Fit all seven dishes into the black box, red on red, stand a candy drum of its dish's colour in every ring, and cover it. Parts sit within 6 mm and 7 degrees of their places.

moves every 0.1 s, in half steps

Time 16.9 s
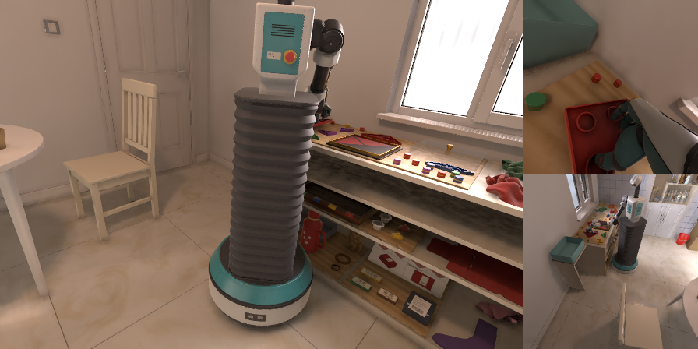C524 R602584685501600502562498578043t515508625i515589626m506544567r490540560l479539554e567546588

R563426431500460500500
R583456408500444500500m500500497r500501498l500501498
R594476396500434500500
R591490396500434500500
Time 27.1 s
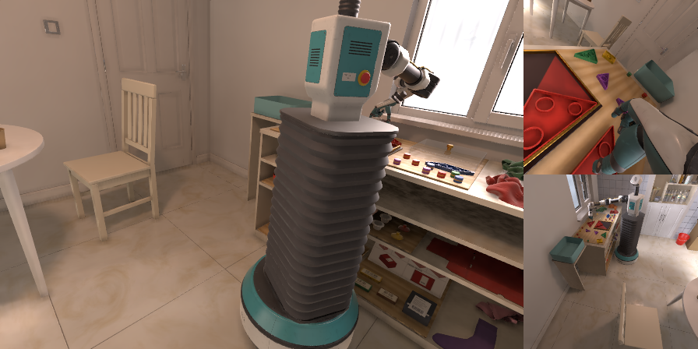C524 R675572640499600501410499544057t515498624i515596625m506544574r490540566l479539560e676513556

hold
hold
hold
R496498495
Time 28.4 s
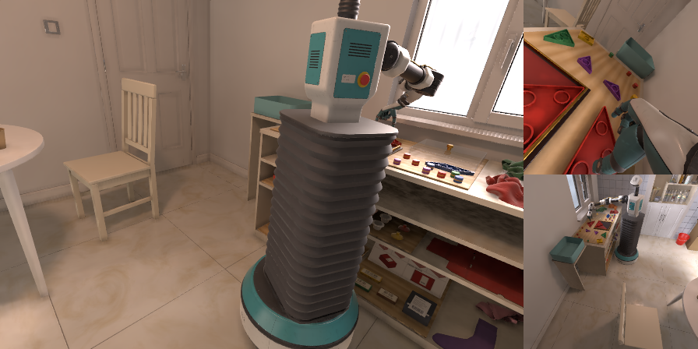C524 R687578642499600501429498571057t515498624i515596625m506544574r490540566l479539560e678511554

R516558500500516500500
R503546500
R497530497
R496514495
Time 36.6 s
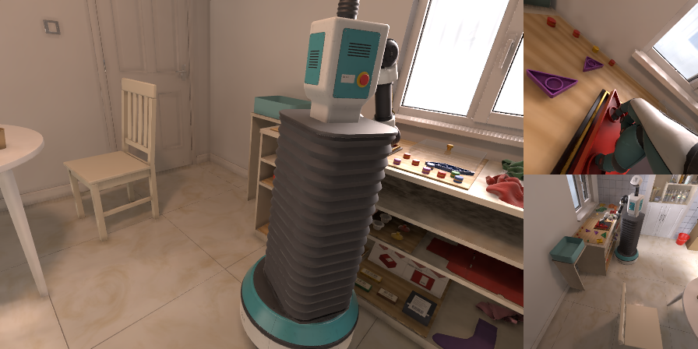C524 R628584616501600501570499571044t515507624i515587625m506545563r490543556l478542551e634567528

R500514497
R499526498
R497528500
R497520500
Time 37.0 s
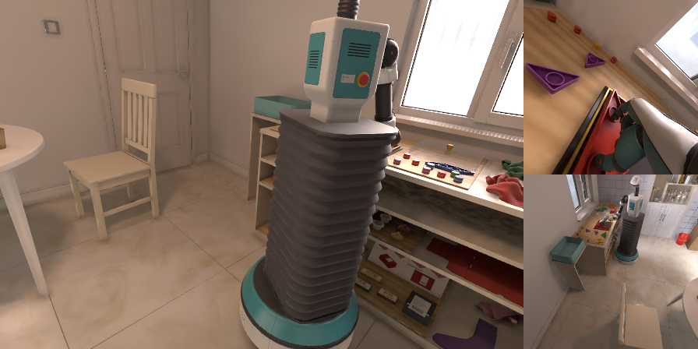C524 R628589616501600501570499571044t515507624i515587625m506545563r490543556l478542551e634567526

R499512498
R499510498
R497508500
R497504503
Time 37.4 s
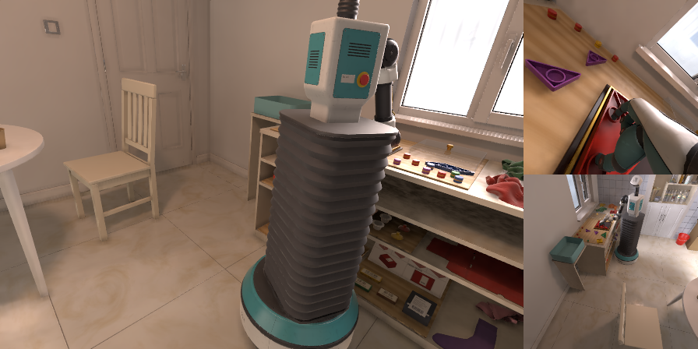C524 R628592616501600501570499571044t515507624i515587625m506545563r490543556l478542551e633568525

R498504507
R499504508
R498504507
R498502504
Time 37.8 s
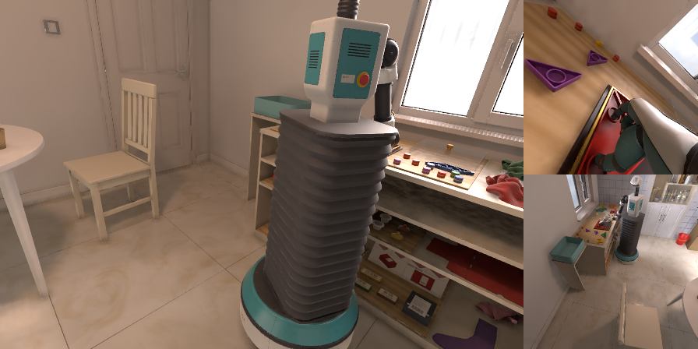C524 R628593617501600501570499571044t515507624i515587625m506545563r490543556l478542551e633568525

hold
R499498498
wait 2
Rt501508500i501492500
Rt501500500i500499500
R497496500t500498500i500502500
R497494500t500496500i500504500
R497488500t500495500i500505500m500499503r500499502l500499502
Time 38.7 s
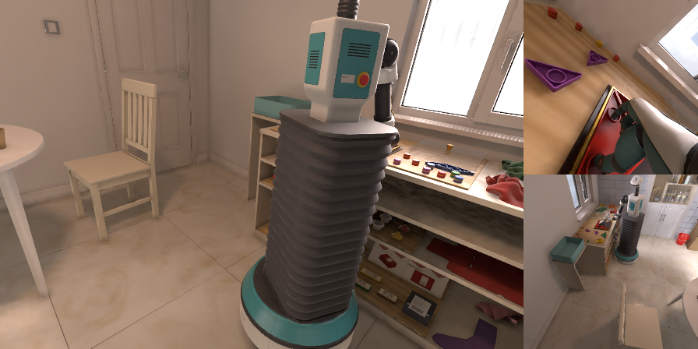C524 R628593617501600501570499571048t515504624i515590625m506545563r490543556l478542551e633568525

R499482498m500499507r500497503l500499504
R500472500m500498507r500498506l500499503
R500466500m500500506r500499504l501499505
R497468500m500500505
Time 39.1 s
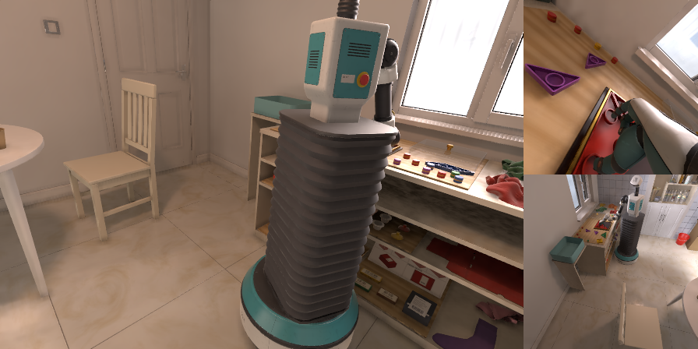C524 R628589617501600501570499571053t515500624i515594625m506543570r490540561l478540555e634567527

R497474500r500500502l501499504
R497484500r500500502l500500502
Rr500500502
Rr500500502l500500501
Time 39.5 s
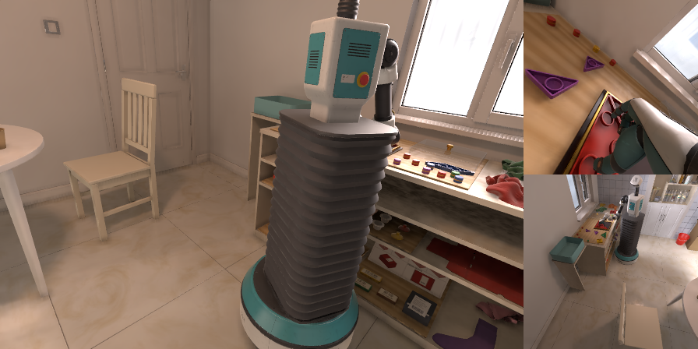C524 R628586617501600501570499571053t515500624i515594625m506543574r490540564l478539559e634567528

Rr500500502
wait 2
R488488502502492499500t500513500i500488500
R477480506502480499500
R461478509500466500500t500512500i500489500
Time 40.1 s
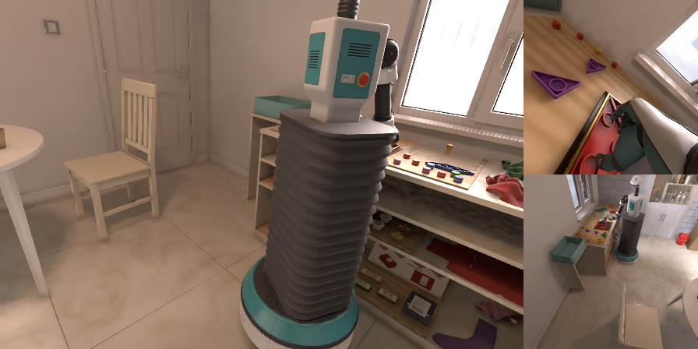C524 R626584618502600502566498575039t515510624i515584625m506543574r490540566l479539560e633567528

R449484513500454500500t500511500i500488500
R439488516500444500500t500510500i500488500
R431492517500438500500t500509500i500494500
R428496519501434502500t500502500i500496500
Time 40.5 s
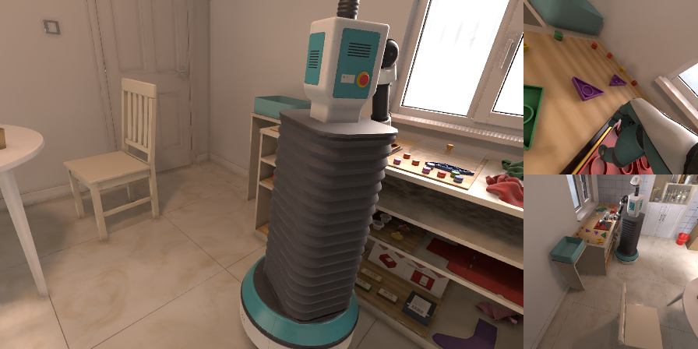C524 R615582621501600501537498593021t515522624i515572626m506543574r490540566l479539560e629569529

R427498518501434502500t500502500
R428498519501434502500t500502499i500494499l500500499
R428496519500434500500t500501500i500499500
R428496519500434500500
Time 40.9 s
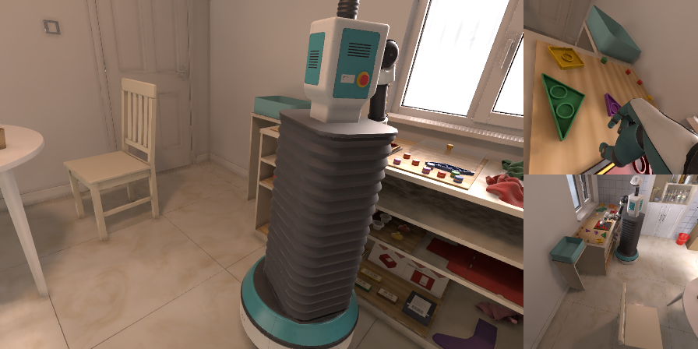C524 R602582625500600502493498600017t515524624i515568625m506543574r490540566l478539559e626569532

R429498516500434500500l501500500
R429498516501434502500
R428498519501434502500
R428498519500434500500
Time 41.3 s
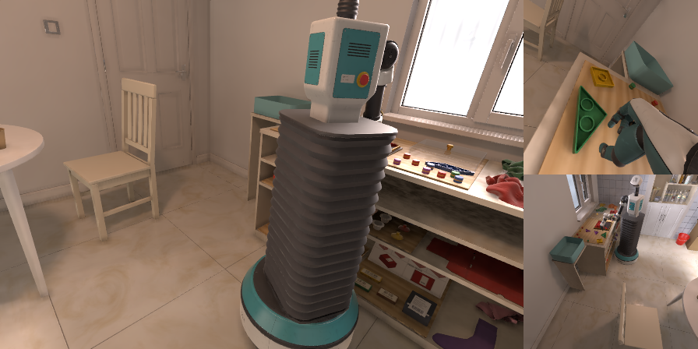C524 R588582628499600502451498587018t515523624i515570626m506543574r490540566l479539559e621568539

R431502517498436501500
R437506515498442501500
R450510512501454502500
R467514506501468502500
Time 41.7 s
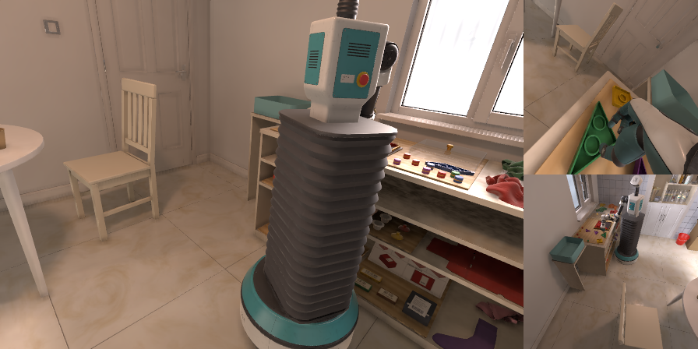C524 R577583632499600501424499565018t515523624i515570626m506543574r490540566l479539559e614567548

R481518502501482502500
R492514499500492500500
R496506498
R499500498
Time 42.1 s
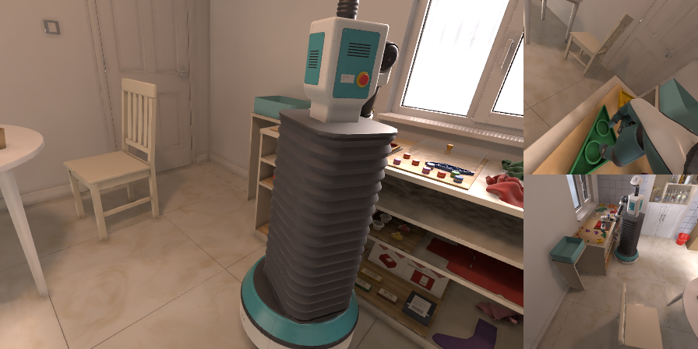C524 R573587632498600501416498555018t515523624i515570626m506543574r490540566l479539559e613566549

hold
R499498498
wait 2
R497510497
R499524496
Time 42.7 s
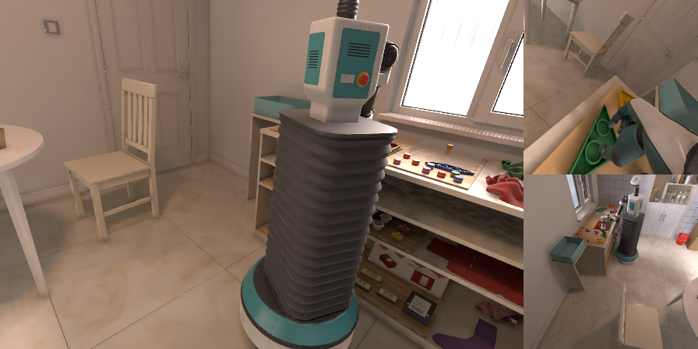C524 R573588632498600501417498555018t515523624i515570626m506543574r490540566l479539559e613566548

R499532496
R499530496
R497524497
R499518498
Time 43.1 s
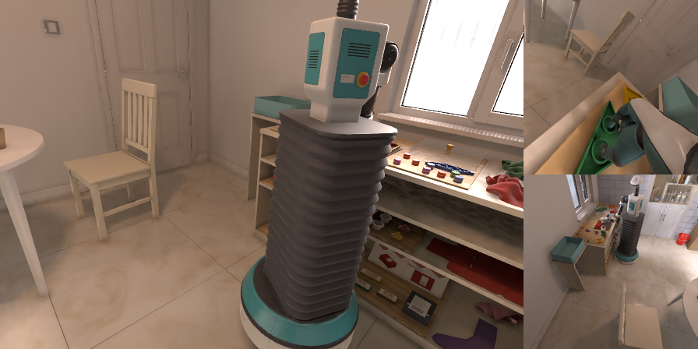C524 R573594632498600501416498555018t515523624i515570626m506543574r490540566l479539559e612567546

R499510498
R499506498
Rt500501500
hold
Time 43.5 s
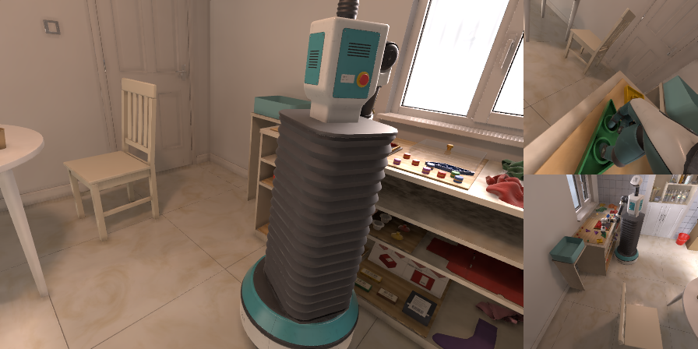C524 R573595632498600501417498555018t515523624i515570626m506543574r490540566l479539559e612567546

hold
Rt500505500i500494500
hold
Rt500505500i500494500
Rt500506500i500494500
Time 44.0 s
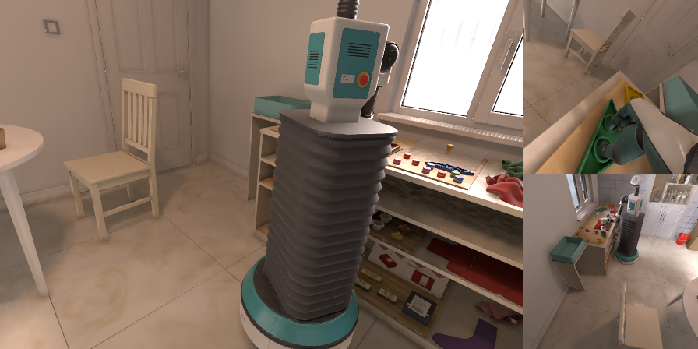C524 R573595632499600501417498555012t515526625i515564626m506543574r490540566l479539559e612567546

Ri500498500
Rt500506500
Rt500506499
Rt500506499
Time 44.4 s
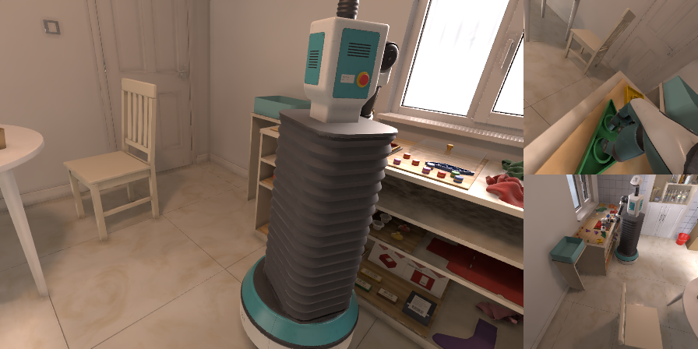C524 R573595632498600501417498555007t515532624i515564626m506543574r490540566l479539559e612567546

Rt500506499
Rt500501500i500496499
Rt500505499i501491498m500500499r500500499l500500499
Rt501506498i502490497m500500497r500500497l500500497
R499492498t501508498
R500472497m500500497r500500497l500500497
R505442496500506500500m500500497r500500497
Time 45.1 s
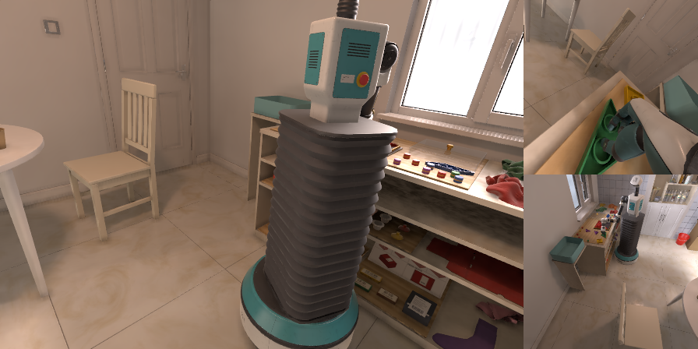C524 R573595632498600501417498555005t515532624i516561625m506543571r490540563l479539557e612567546

R512414493500512500500m500500497r500500497l500501498
R529406485500526500500t500507498i500493498m500500497l500501498
R550414476500544500500t501508498m500500497r500501498
R565434469500558500500m500500497l500501498
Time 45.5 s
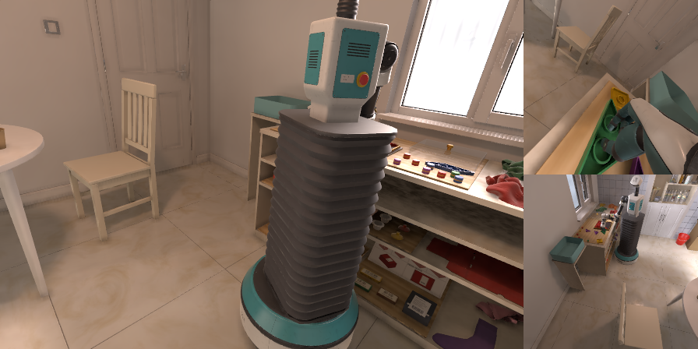C524 R579578630498600501427498568005t515532625i515561625m507544567r490540559l479540554e617566547

R571456466500564500500i501492498m500501498
R572474465500564500500m500501498r499501499
R571486466499564498500
R572492468499564498500
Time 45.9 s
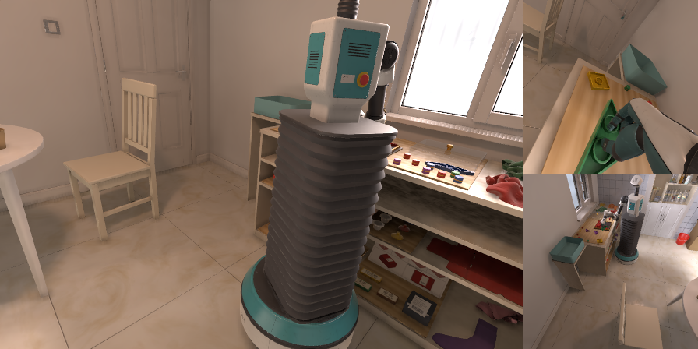C524 R593572624499600502461498592006t515532625i515561626m507545564r490541558l478541552e628567538

R572496468499566498500
R572498468502566499500r500501499
R572496468502566499500
R566496470499560498500
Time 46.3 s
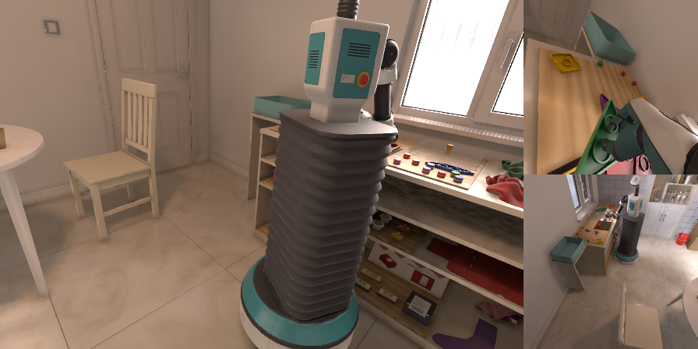C524 R607572618500600503504497600006t515532625i515561626m507545564r490542557l478541552e635567530

R556498473499552498500
R541498480499538498500
R527498486499526498500
R517498492499516498500
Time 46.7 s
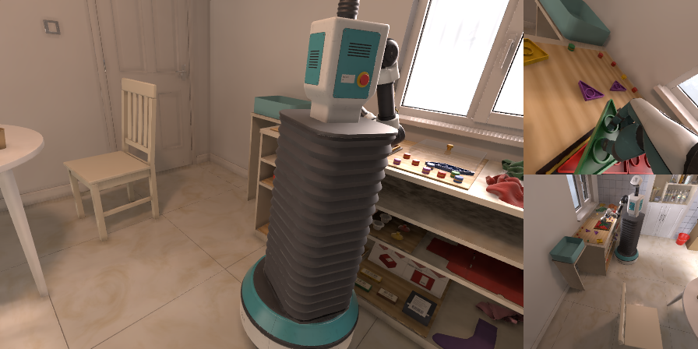C524 R616572613500600502532498595006t515532625i515561626m507545564r490542557l478541552e639565527

R507498497499510498500
R502498499
hold
hold
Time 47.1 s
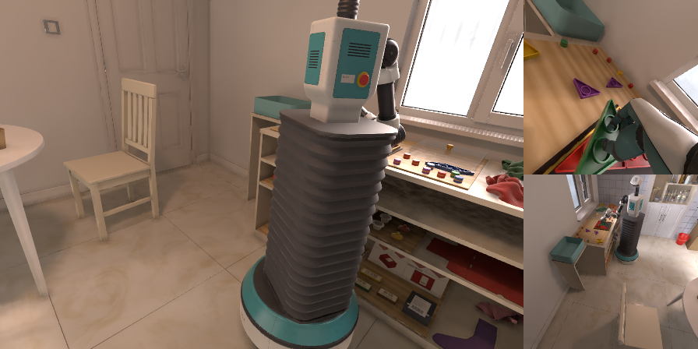C524 R618572613501600502536498593006t515532625i515561626m507545564r490542557l478541552e639565527

hold
B501501498
B504504490
B507508479
B511512468
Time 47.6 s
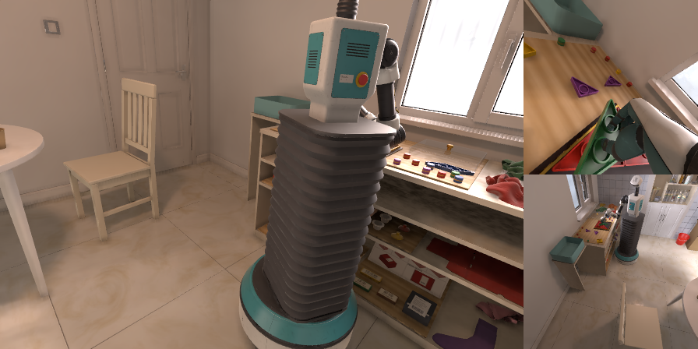C524 R620572612501600502539498592006t515532625i515561626m507545564r490542557l478541552e638565526

B515516458
B519520449
R494498502500500500500 B522523440
B525525433
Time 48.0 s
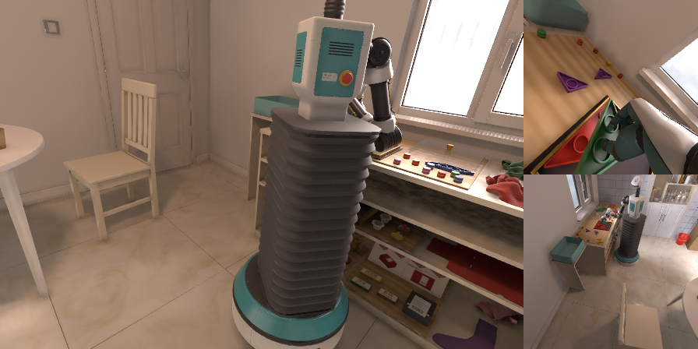C524 R625572608501600502551498586006t515532625i515561626m507545564r490542557l478541552e631565520

B527527427
B528528424
B529529420
B530529418
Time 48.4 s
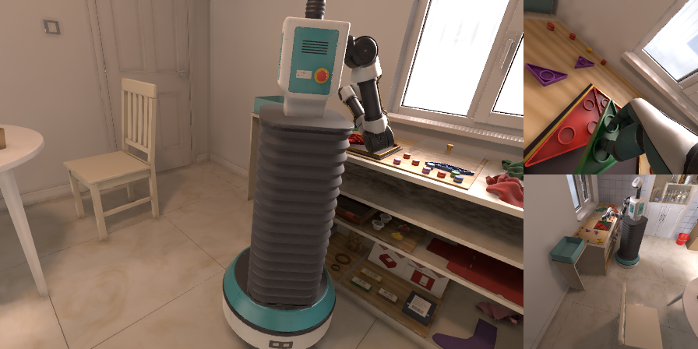C524 R633572599501600501569498572006t515532625i515561626m507545564r490542557l478541552e620565512

B531530418
B530529421
R500498503 B528528424
B525526430
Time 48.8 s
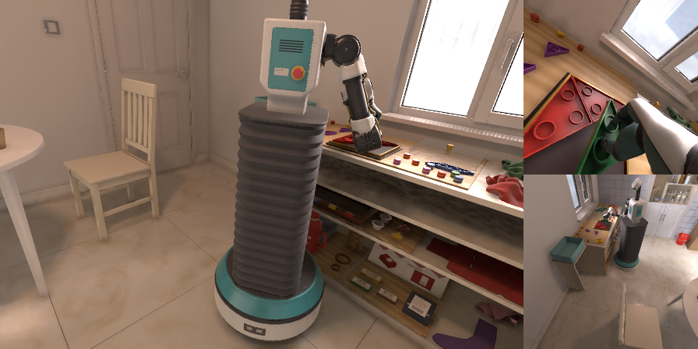C524 R639572589502600501584498554006t515532625i515561626m507545564r490542557l478541552e607565507

B523524436
B521521443
B517517452
B513514463
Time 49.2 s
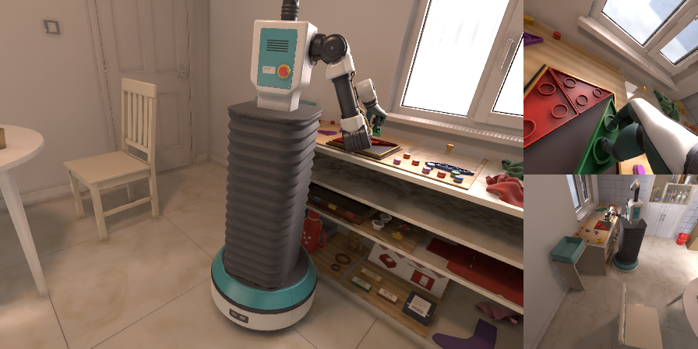C524 R643572580502600501592498539006t515532625i515561626m507545564r490542557l478541552e597565504

B510510473
B506506483
hold
hold
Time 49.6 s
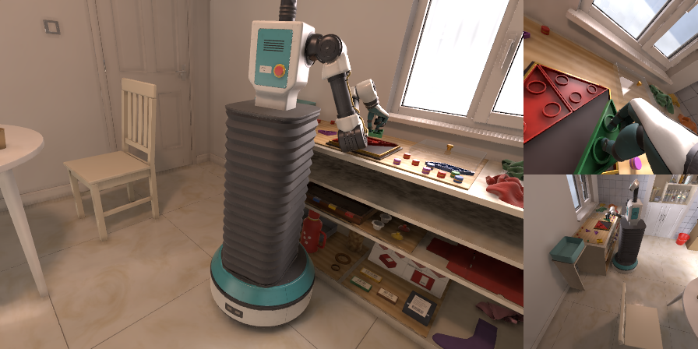C524 R644572577502600500594498534006t515532625i515561626m507545564r490542557l478541552e593565504

hold
hold
hold
hold
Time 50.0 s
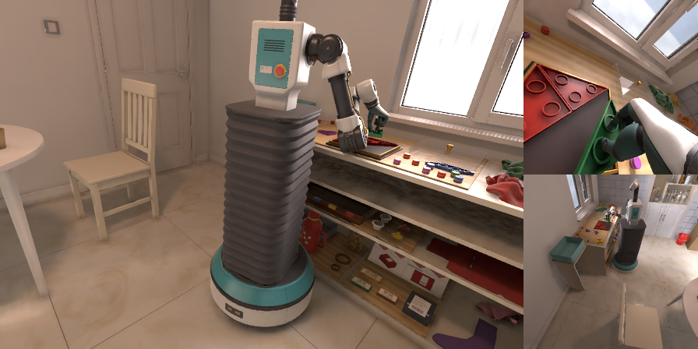C524 R644572577502600501594498534006t515532625i515561626m507545564r490542557l478541552e593565505

hold
hold
R501496494500510500500
R504498489500522500500
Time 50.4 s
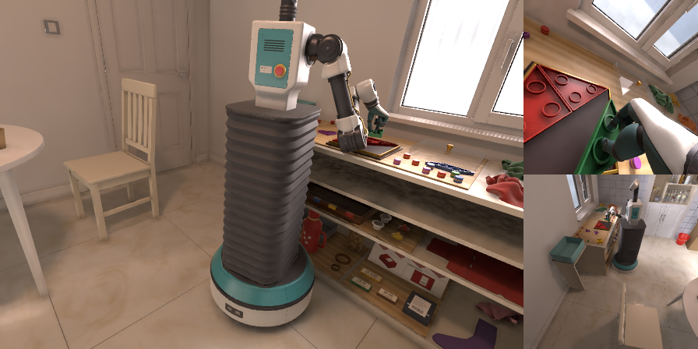C524 R644572577502600501595498532006t515532625i515561626m507545564r490542557l478541552e593565505

R508506481500538500500
R511520476500546500500
R510546477500540500500
R506564485499526498500
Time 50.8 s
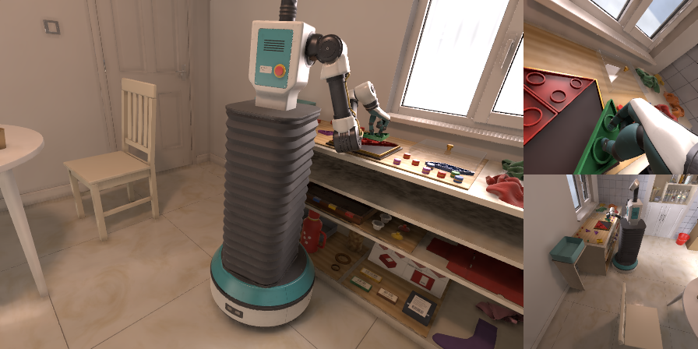C524 R646575573502600501600498509006t515532625i515561626m507545564r490542557l478541552e589567508

R502562493497512500500
R499542498500506500500
R498522501500502500500
R497510500
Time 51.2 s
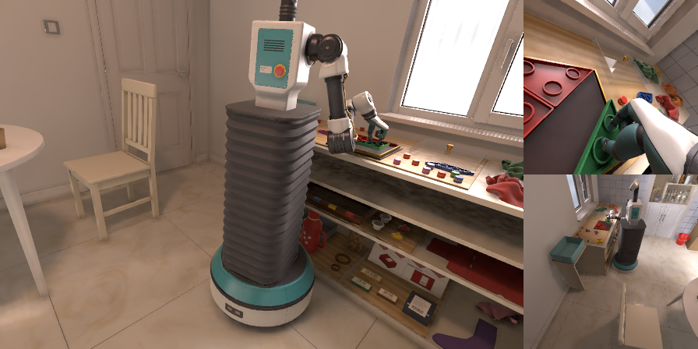C524 R646586571502600500600498500006t515532625i515561626m507545564r490542557l478541552e583569507

R498502501
hold
hold
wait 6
R500500500
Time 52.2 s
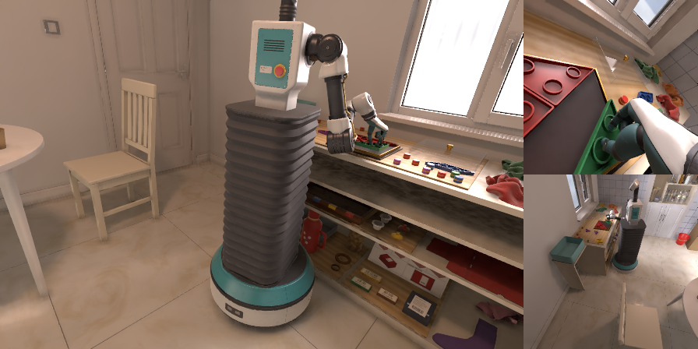C524 R646587571502600500600498501006t515532625i515561626m507545564r490542557l478541552e583569507

R499506498500498500500t500509497i501493498
R499512498
R499514498
R498514501
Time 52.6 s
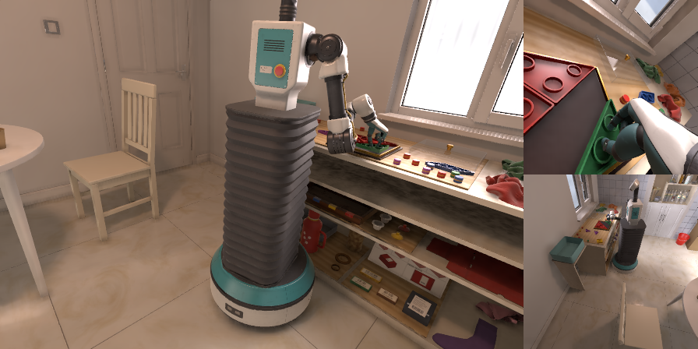C524 R647589571502600500600498501006t515533624i515562626m507545564r490542557l478541552e583568505

R497514500
R499510498
R499508496
R498506494
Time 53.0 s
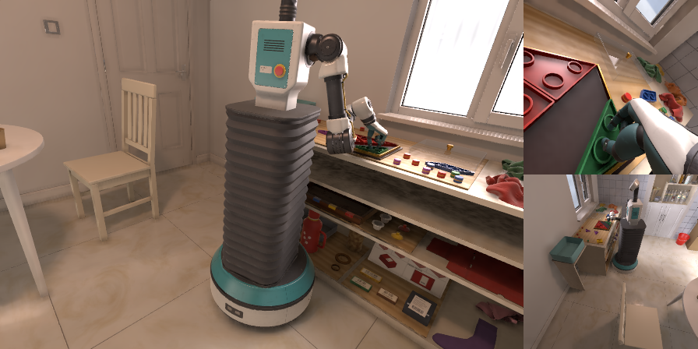C524 R647592571502600500600498501006t515533624i515562626m507545564r490542557l478541552e582568504

R497504493
R498502494
R499500498
hold
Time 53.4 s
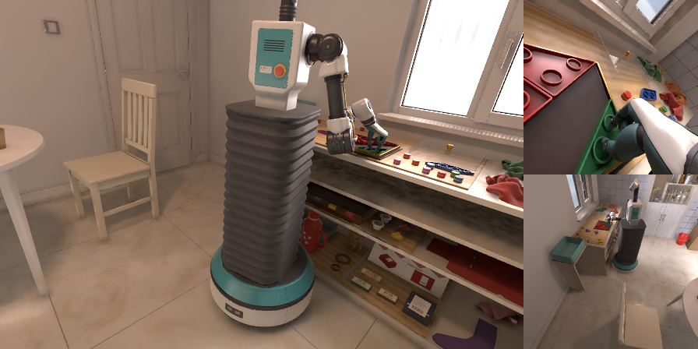C524 R646593569502600500600498501006t515532624i515562626m507545564r490542557l478541552e582568502

hold
Rt500504499i500496499
R498496501t501500500i500499500
Rt500498500i500502500
R498492501t500496500i500504500
R498482501t500492500i500509500m500500502r500500502l500500502
R501468502t500494500i500507500m500499505l500500503
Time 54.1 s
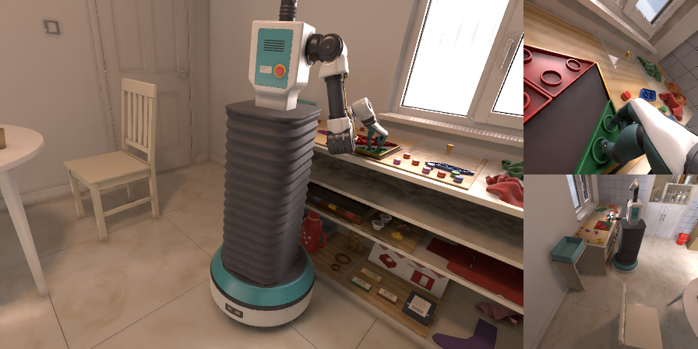C524 R646592569502600500600498501013t515527624i515567626m507545565r490542558l478541553e582568502

R517454492500508500500m500500504r500497504l501498505
R541446480500516500500i500500499m500500506r500497504
R574456461500528500500m500500505r500498504
R600474448500536500500m500499504l500500502
